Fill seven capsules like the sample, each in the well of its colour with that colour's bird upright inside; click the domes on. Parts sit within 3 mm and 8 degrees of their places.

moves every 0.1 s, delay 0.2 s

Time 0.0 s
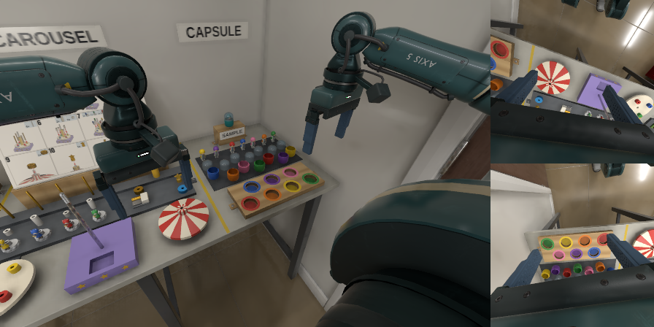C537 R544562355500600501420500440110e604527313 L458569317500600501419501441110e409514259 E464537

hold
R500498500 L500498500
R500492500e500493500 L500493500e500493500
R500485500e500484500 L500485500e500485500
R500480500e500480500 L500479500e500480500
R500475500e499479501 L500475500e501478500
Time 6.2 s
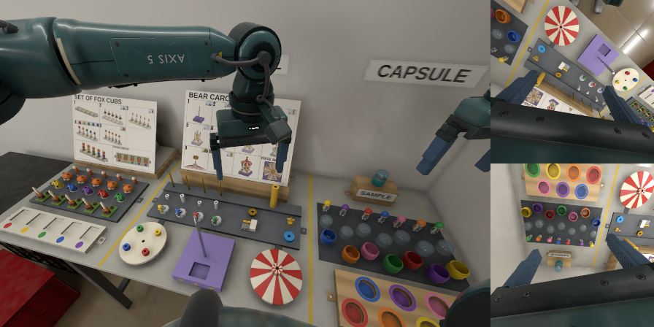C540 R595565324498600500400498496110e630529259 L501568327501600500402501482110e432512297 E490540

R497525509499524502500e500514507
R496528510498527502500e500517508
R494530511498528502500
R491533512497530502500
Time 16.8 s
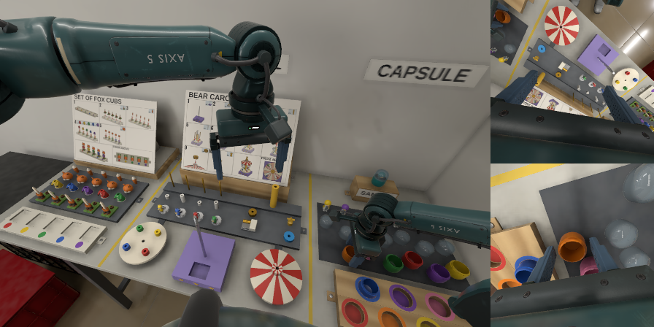C540 R578652325500600500522500597057e623559278 L501568327501600500402501482110e432512297 E490540

R500501500
hold
hold
R500501500500500500493
R500501500500500500504
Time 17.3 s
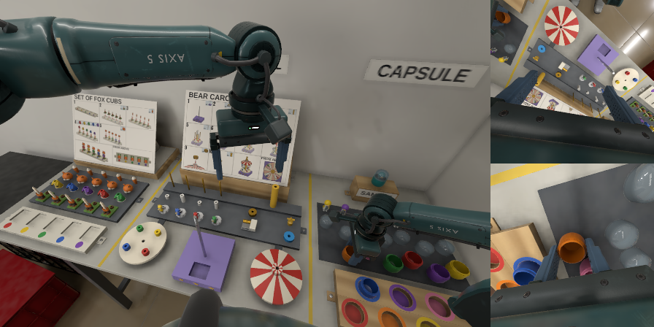C540 R578652325500600500522500597043e622559278 L501568327501600500402501482110e432512297 E490540

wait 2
R500492499
R500482498
R501473493
R503470484
R507475471
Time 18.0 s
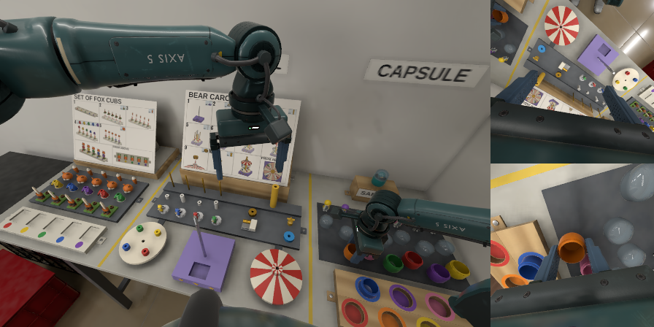C540 R579645324500600500522500597043e624556275 L501568327501600500402501482110e432512297 E490540

R509485459
R510493452
R511498451
R511502452
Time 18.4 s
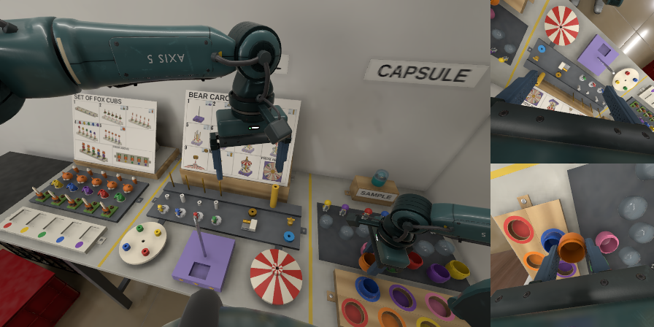C540 R582638307500600500523500597043e630543264 L501568327501600500402501482110e432512297 E490540

R510506454
R508512462500500499500
R506516473
R503516486
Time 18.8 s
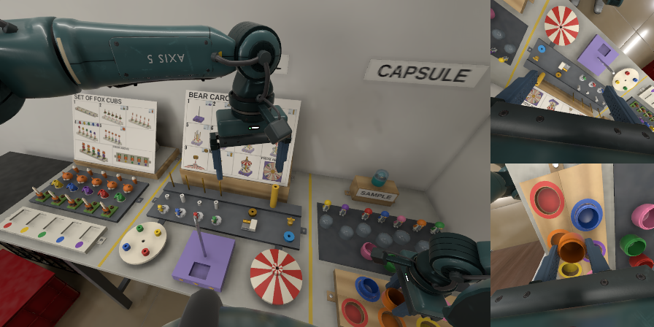C540 R586640287500600500523500597043e631534256 L501568327501600500402501482110e432512297 E490540

R501514495
R501509499
R500503500
hold
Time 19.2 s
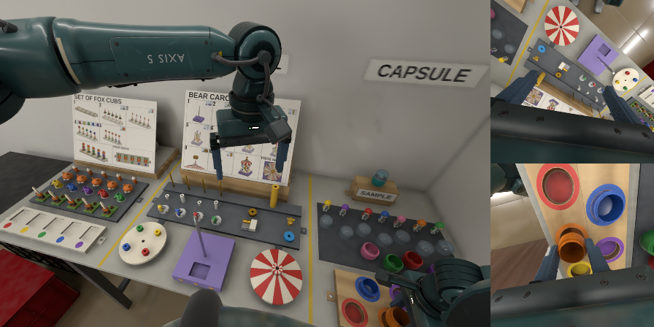C540 R587646283500600500523500597043e631536257 L501568327501600500402501482110e432512297 E490540

hold
R500505501
R499511500
R499512500
R499510500
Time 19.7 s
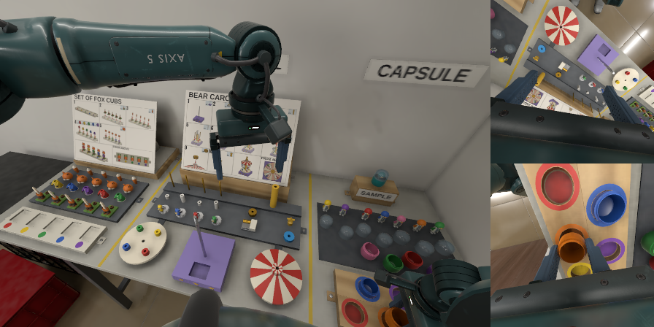C540 R587648283500600500523500597043e631538259 L501568327501600500402501482110e432512297 E490540

R500506500
R500503500500500500514
R500500500
hold
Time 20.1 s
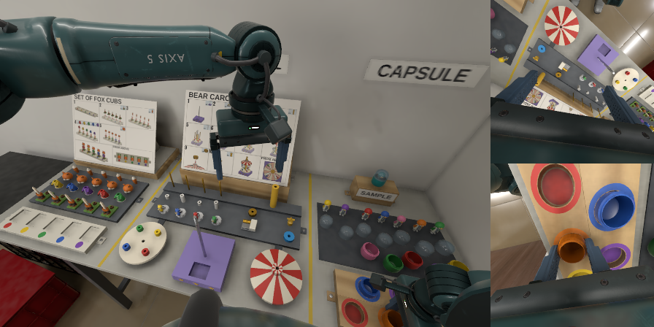C540 R587651283500600500523500597044e631540260 L501568327501600500402501482110e432512297 E490540

hold
hold
R500491500
R501482501
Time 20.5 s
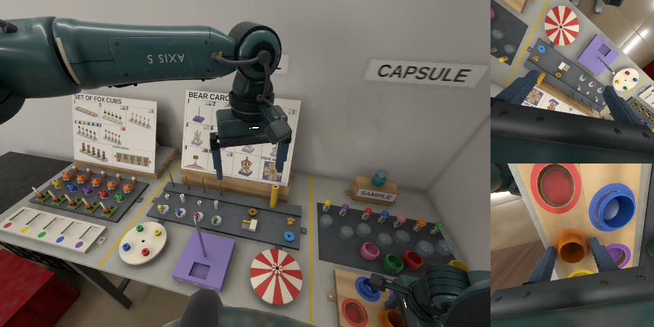C540 R587651283500600500523500597057e631540260 L501568327501600500402501482110e432512297 E490540

R502476507
R502474515
R504480529
R506491541
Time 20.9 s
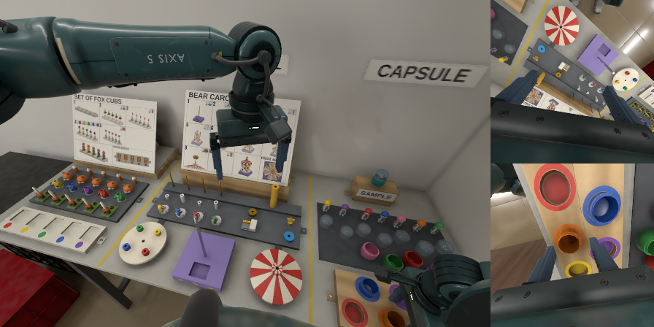C540 R588641287500600500523500597057e631534256 L501568327501600500402501482110e432512297 E490540

R507499547499500501500
R507503548
R507506548
R507508546
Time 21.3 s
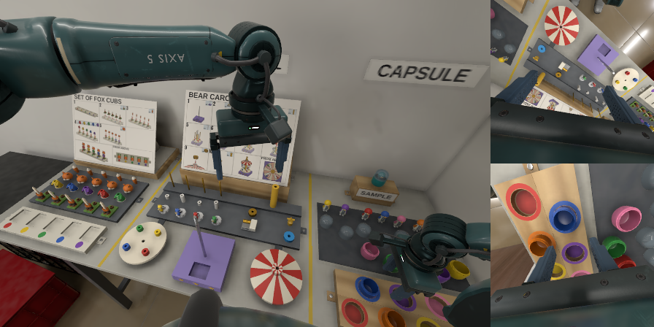C540 R591640307500600499523501597057e631540261 L501568327501600500402501482110e432512297 E490540

R506508539
R505507532e493514518
R503508521
R502508513501500500500
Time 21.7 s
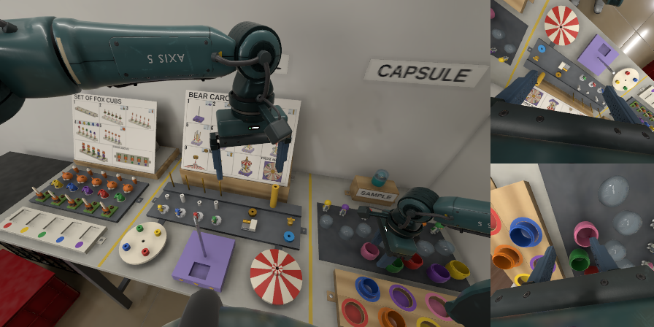C540 R593644324500600499522501597057e627550270 L501568327501600500402501483110e432512297 E490540

R501506504
hold
hold
hold
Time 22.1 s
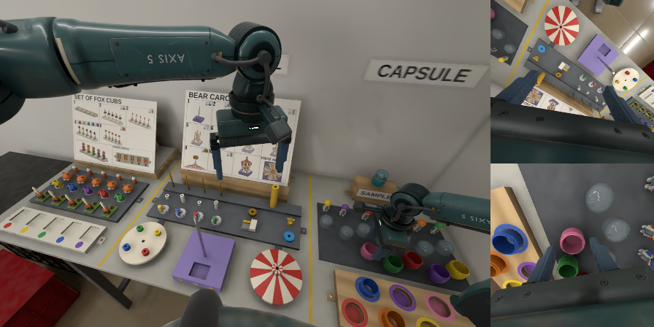C540 R594646328500600500522500597057e626552273 L501568327501600500402501482110e432512297 E490540

hold
R501506501
R501512501
R500514500
R500511500
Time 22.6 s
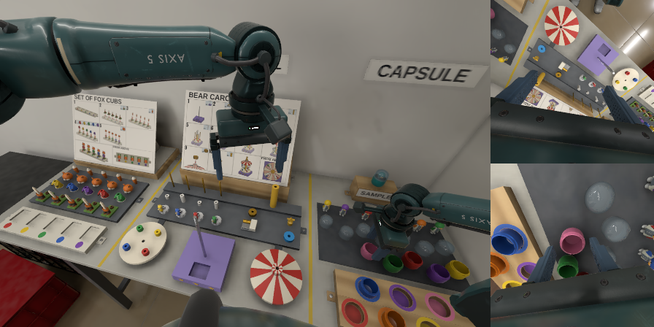C540 R594648328500600500522500597057e626553273 L501568327501600500402501482110e432512297 E490540

R500508500
R500505500500500500482
R500503500
hold
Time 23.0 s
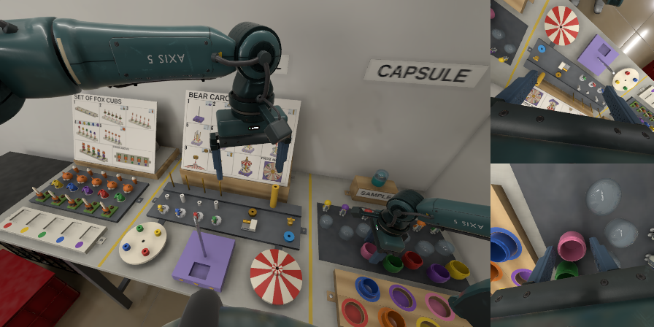C540 R594652328500600500522500597057e625555274 L501568327501600500402501482110e432512297 E490540

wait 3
R500500500500500500493
R500500500500500500504
hold
hold
R500491500
